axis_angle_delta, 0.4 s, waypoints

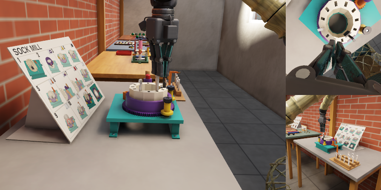R 629 26 200, 0 0 -100, -85 -53 0, 5. Base. Camera 658 751 346, 3 -95 -30, -100 -4 3

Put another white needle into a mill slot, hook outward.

position: 0.0 0.0 -2.1; gripper: 0.0
base: 0.0 0.0 0.0
